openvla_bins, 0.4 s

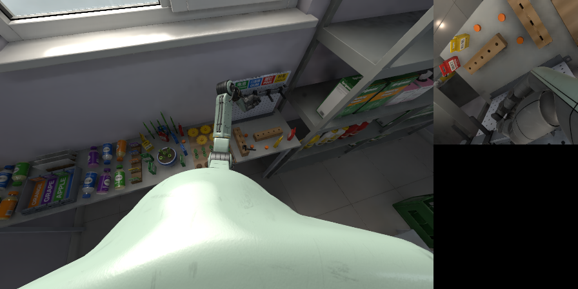R 236 -260 840, 86 -38 34, -9 54 83, 0, tips 19 46 148, 30 62 150, 7 65 149, -14 52 67. Base. Camera 1679, 0 -50 -87

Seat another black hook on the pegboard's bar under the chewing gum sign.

128 134 138 143 125 130 0 128 128 128 128 128 128 128 128 128 128 128 128 128 128 128
